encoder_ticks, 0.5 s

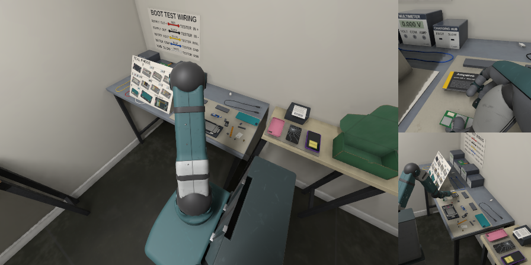R joints 55 34 118 -25 56, 434 -475 898, 66 -8 -75, -11 -99 0, 24, tips 17 20 107, 17 75 107, 6 44 75. Torso joints 592. Base. Head -59 50. Camera -21 107 1540, 33 -55 -77, -86 -51 0
2677,2430,3390,1767,2681,24,17,20,107,17,75,107,6,44,75,592,0,0,2048,1373,2618

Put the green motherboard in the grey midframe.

2677,2454,3387,1743,2682,24,17,20,107,17,75,107,6,44,75,592,0,0,2048,1374,2618
